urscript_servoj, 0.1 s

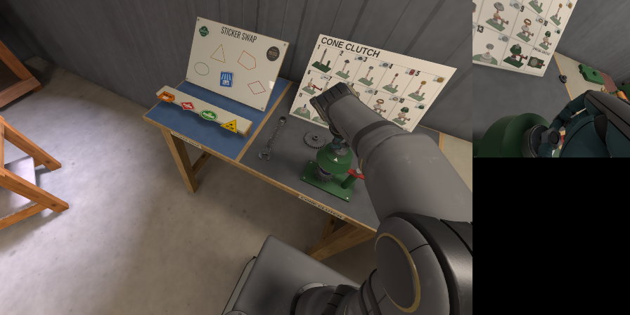R joints 103 -9 130 109 -33 62 93, 443 111 990, -1 1 -100, 64 -77 -1, 7, tips 14 25 90, 15 51 90, 5 38 53. Torso joints 500. Base. Camera 0 194 1460, 48 28 -83, 50 -87 0
servoj([1.8038, -0.1580, 2.2775, 1.8938, -0.5692, 1.0790, 1.6216])
rq_move(233)
set_thumb([0.014, 0.025, 0.090])
set_index([0.015, 0.051, 0.090])
set_middle([0.005, 0.038, 0.053])
set_torso([0.500])
set_base([0.000, 0.000, 0.0000])

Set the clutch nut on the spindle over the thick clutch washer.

servoj([1.8404, -0.4906, 2.1607, 1.6064, -0.2281, 1.4184, 1.8642])
rq_move(255)
set_thumb([0.015, 0.032, 0.088])
set_index([0.016, 0.044, 0.087])
set_middle([0.005, 0.038, 0.052])
set_base([0.000, 0.000, -0.0001])
